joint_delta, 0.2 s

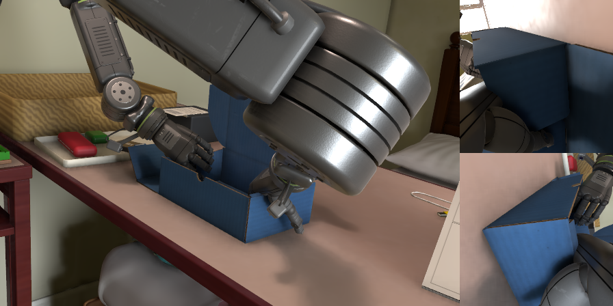R joints 50 45 -80 93 80 -28 -71, 525 -111 821, 54 6 -84, -11 99 0, 65, tips 12 0 105, 18 78 105, 4 78 105, -10 79 102, -24 81 90. L joints 90 31 -146 103 139 34 -111, 524 107 834, 81 2 -59, 5 99 11, 0, tips 17 -34 105, 24 -45 105, 4 -43 104, -10 -40 101, -23 -41 92. Torso joints 761. Base. Camera -1 -614 1124, 61 74 -27, 79 -61 10

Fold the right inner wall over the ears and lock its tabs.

R524520512544481451595499t500500500i500500500m500500500r500500500l500499501 L485507506491468504505500t500468482i492514493m500505497r500502499l500500500 T499 B500500500
